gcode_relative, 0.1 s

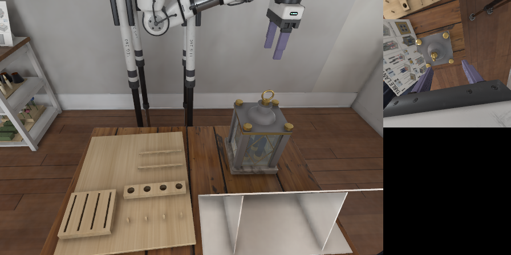R 599 352 413, 0 0 -100, -100 3 0, 70. Base. Camera 1183 65 646, -74 8 -67, 8 100 3

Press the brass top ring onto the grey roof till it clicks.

G91 G1 X-1.1 Y-0.3 Z1.5
